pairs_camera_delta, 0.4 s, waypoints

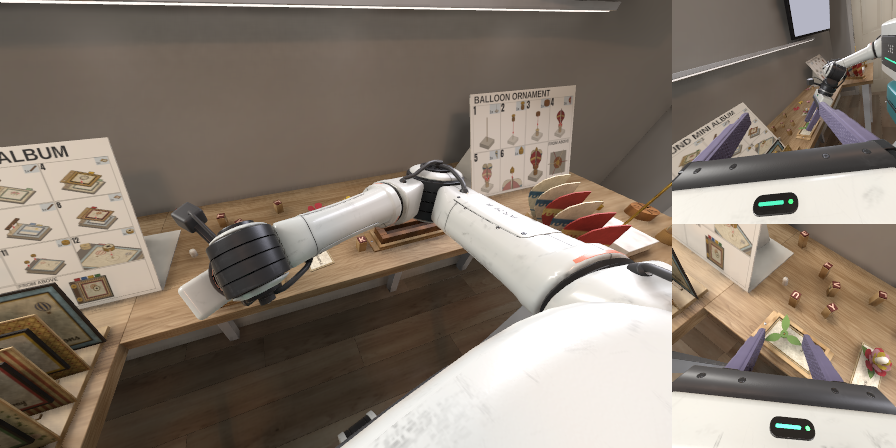R -205 109 430, -48 29 83, 66 -50 55, 69. L -426 82 113, 59 -49 65, 78 55 -29, 128. Base. Head -29 42. Camera 415, 0 -74 -67

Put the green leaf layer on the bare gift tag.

R: position x=+1 y=+6 z=+4 grip=-3 | base forward=+0 left=+0 turn_left=+0.0 | head pan=+0.1 tilt=-0.1
